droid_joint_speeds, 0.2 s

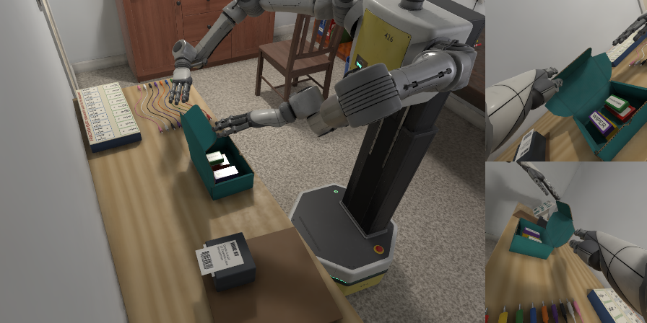R joints 63 65 -107 65 18 55 57, 678 -339 118, 11 46 -88, 36 81 47, 40, tips 30 105 101, 29 155 105, 4 166 110, -19 157 105. L joints 96 43 -125 132 3 -78 133, 570 35 205, 38 -8 -92, -90 20 -39, 40, tips 30 -104 101, 29 -155 105, 4 -166 110, -19 -153 110. Torso joints 756. Base. Camera 889 808 911, -27 -67 -69, -94 34 3

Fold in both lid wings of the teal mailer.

[0.01, 0.01, 0.00, 0.00, 0.00, 0.01, 0.01, 0.62, 0.000, 0.000, 0.000, 0.000, 0.000, 0.000, 0.000, 0.000, 0.000, 0.000, 0.000, 0.000, -0.37, 0.97, -0.03, -0.03, -1.07, 1.04, -0.50, 0.62, 0.000, 0.000, 0.000, 0.000, 0.000, 0.000, 0.000, 0.000, 0.000, 0.002, -0.005, -0.010, -0.008, 0.000, 0.000, 0.00]
